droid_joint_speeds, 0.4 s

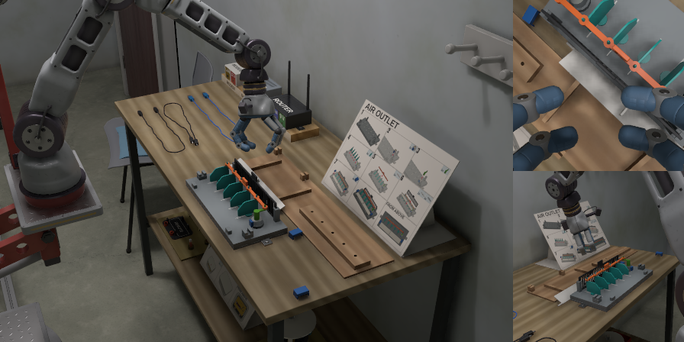R joints 17 28 100 -25 55 -134, 812 -249 139, -10 -34 -94, -68 71 -18, 44, tips 18 -35 136, 18 25 131, -18 24 131, -18 -26 131. Torso joints 323. Base. Camera 175 -1574 980, 37 77 -52, 90 -44 -1

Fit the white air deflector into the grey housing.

[0.09, 0.02, -0.02, 0.39, -0.09, 0.28, 0.80, 0.000, 0.022, 0.000, 0.000, -0.008, 0.000, 0.000, -0.005, -0.001, 0.000, 0.009, -0.001, 0.000, 0.000, 0.000, 0.000]
